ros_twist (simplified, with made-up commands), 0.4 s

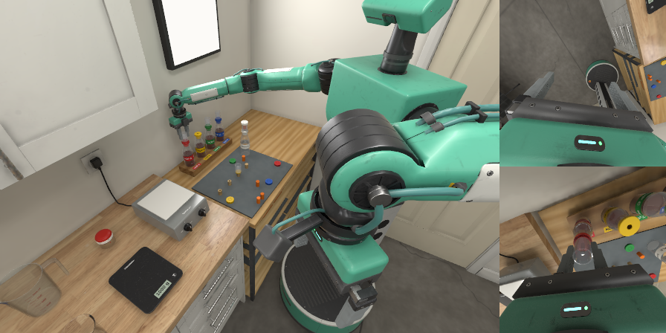R 692 -587 231, 0 0 -100, -84 -54 0, 33. L 543 448 589, 0 0 -100, 0 -100 0, 110. Base. Camera 689 583 932, -23 -74 -64, -95 30 -1

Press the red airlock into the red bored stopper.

right_twist: {linear: {x: -0.001, y: 0.001, z: 0.001}, angular: {x: 0.00, y: 0.00, z: 0.00}}
right_gripper: {position: 0.023}
left_twist: {linear: {x: -0.001, y: 0.002, z: 0.000}, angular: {x: 0.00, y: 0.00, z: 0.00}}
left_gripper: {position: 0.110}
cmd_vel: {linear: {x: 0.000, y: 0.000}, angular: {z: 0.000}}
